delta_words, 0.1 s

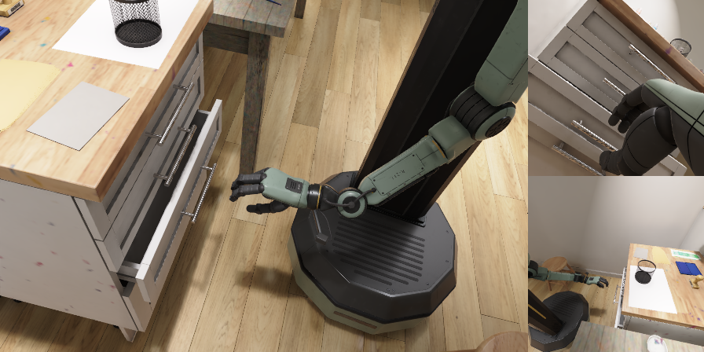R 30 814 565, -70 70 17, -68 -72 16, 42, tips 20 26 149, 31 87 150, 8 86 150, -13 48 80. Camera 1354, 8 78 62, 100 -10 0

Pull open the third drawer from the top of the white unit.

R right 0 close 1t500501500i500500500m500500500r500500500
